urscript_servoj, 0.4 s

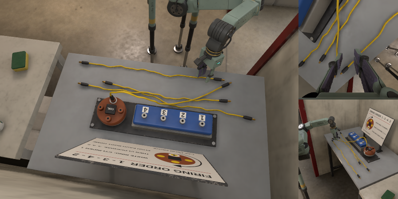R joints -70 108 65 110 71 96 16, 676 67 85, 20 -4 -98, -87 -47 -16, 33. Torso joints 529. Base. Camera 1116 -191 922, -38 0 -93, 6 100 -2
servoj([-1.2259, 1.8882, 1.1415, 1.9153, 1.2317, 1.6726, 0.2816])
rq_move(185)
set_torso([0.529])
set_base([0.000, 0.000, 0.0000])

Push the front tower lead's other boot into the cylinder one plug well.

servoj([-1.1613, 1.9566, 1.3094, 1.6369, 1.2569, 1.8726, 0.6524])
set_base([0.000, 0.000, 0.0001])
